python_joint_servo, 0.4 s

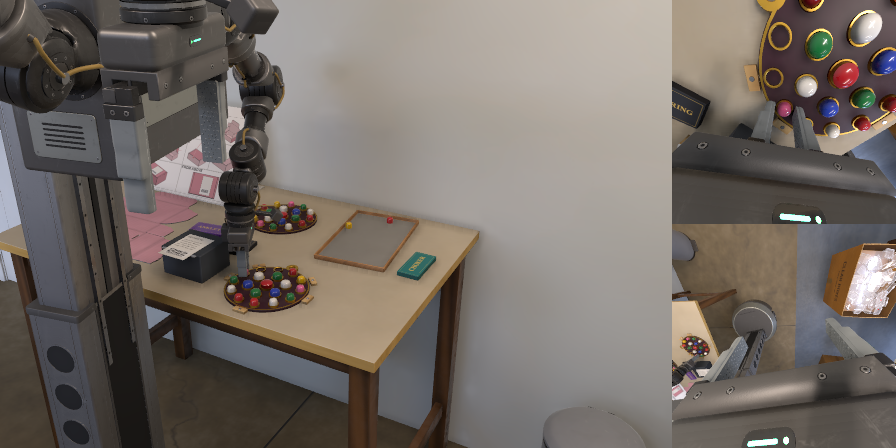R joints -13 137 16 107 -71 43 127, 414 -479 592, 0 0 -100, 0 -100 0, 110. L joints -14 60 -71 123 -6 -62 -77, 72 320 25, 0 1 -100, 29 -96 -1, 26. Torso joints 913. Base. Camera 687 -928 779, -27 87 -42, 96 30 0
right.servo_j([-0.222, 2.400, 0.283, 1.862, -1.247, 0.749, 2.210])
right.gripper.move(0.110)
left.servo_j([-0.241, 1.045, -1.235, 2.142, -0.110, -1.084, -1.349])
left.gripper.move(0.026)
torso.move(0.913)
base.move(0.000, 0.000, 0.000)

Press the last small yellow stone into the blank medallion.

right.servo_j([-0.222, 2.398, 0.283, 1.863, -1.247, 0.748, 2.210])
left.servo_j([-0.242, 1.061, -1.232, 2.174, -0.123, -1.101, -1.334])
